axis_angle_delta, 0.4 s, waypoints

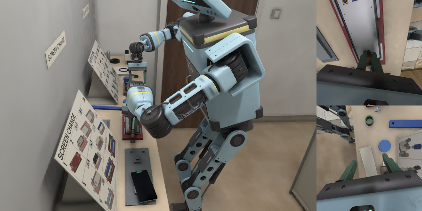R 333 -360 883, -3 35 -94, 99 12 1, 76. L 380 19 804, 5 8 -100, -91 42 -1, 15. Base. Camera 437 1093 1518, -14 -87 -48, -99 13 6

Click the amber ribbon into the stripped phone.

right position: 0.0 0.0 0.0
left position: 0.1 -0.5 0.0; rotation: -0.20 0.06 0.98 15.7; gripper: 1.2
base: 0.0 0.0 0.0
